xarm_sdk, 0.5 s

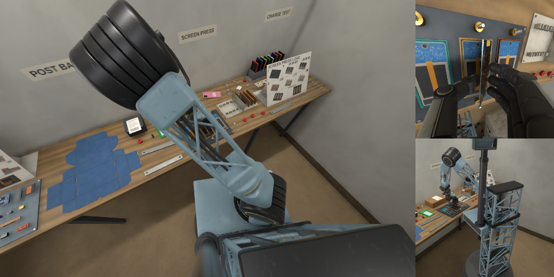R 575 132 68, 15 -39 -91, 32 -85 42, 13, tips 0 -19 175, 30 17 178, 0 17 178, -30 16 177. Base. Camera 8 194 804, 52 -7 -85, -14 -99 0
arm.set_servo_cartesian([575.3, 131.8, 67.7, 155.1, -0.1, 20.7])
arm.set_gripper_position(73)
arm.move_thumb(0.0, -19.4, 175.5)
arm.move_index(30.3, 16.6, 178.0)
arm.move_middle(0.0, 17.0, 178.4)
arm.move_ring(-30.3, 16.5, 177.5)
base.move(0.0, 0.0, 0.0)

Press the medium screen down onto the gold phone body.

arm.set_servo_cartesian([570.7, 144.8, 54.3, 155.0, -0.6, 20.5])
arm.set_gripper_position(179)
arm.move_thumb(0.0, -30.0, 175.6)
arm.move_index(30.3, 26.4, 178.0)
arm.move_middle(0.0, 26.1, 177.6)
arm.move_ring(-30.3, 26.0, 177.5)
